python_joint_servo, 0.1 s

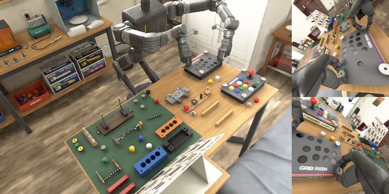R joints 110 5 -101 113 70 -102 133, 414 25 863, 0 1 -100, 89 -45 -1, 17, tips 15 30 124, 24 62 125, 6 63 125, -10 43 56, -22 42 51. L joints 104 55 -98 92 114 -55 -37, 538 219 864, 0 0 -100, -40 92 0, 17, tips 14 -31 125, 24 -62 126, 6 -63 125, -10 -43 55, -22 -42 50. Torso joints 194. Base. Camera 1192 -866 1735, -59 40 -70, 63 77 -10
right.servo_j([1.913, 0.095, -1.757, 1.976, 1.215, -1.780, 2.329])
right.gripper.move(0.017)
right.move_thumb(0.015, 0.030, 0.124)
right.move_index(0.024, 0.062, 0.125)
right.move_middle(0.006, 0.063, 0.125)
right.move_ring(-0.010, 0.043, 0.056)
right.move_little(-0.022, 0.042, 0.051)
left.servo_j([1.807, 0.968, -1.711, 1.614, 1.985, -0.959, -0.649])
left.gripper.move(0.017)
left.move_thumb(0.014, -0.031, 0.125)
left.move_index(0.024, -0.062, 0.126)
left.move_middle(0.006, -0.063, 0.125)
left.move_ring(-0.010, -0.043, 0.055)
left.move_little(-0.022, -0.042, 0.050)
torso.move(0.194)
base.move(0.000, 0.000, 0.000)

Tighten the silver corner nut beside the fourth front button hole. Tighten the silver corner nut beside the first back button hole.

right.servo_j([1.936, -0.012, -1.784, 1.784, 1.457, -1.882, 2.668])
right.gripper.move(0.003)
right.move_thumb(0.017, 0.046, 0.119)
right.move_index(0.023, 0.056, 0.123)
right.move_middle(0.006, 0.057, 0.123)
right.move_ring(-0.011, 0.043, 0.056)
right.move_little(-0.021, 0.042, 0.051)
left.servo_j([1.722, 0.846, -1.598, 1.378, 2.163, -1.266, -1.181])
left.gripper.move(0.002)
left.move_thumb(0.016, -0.047, 0.119)
left.move_index(0.022, -0.051, 0.122)
left.move_middle(0.006, -0.054, 0.122)
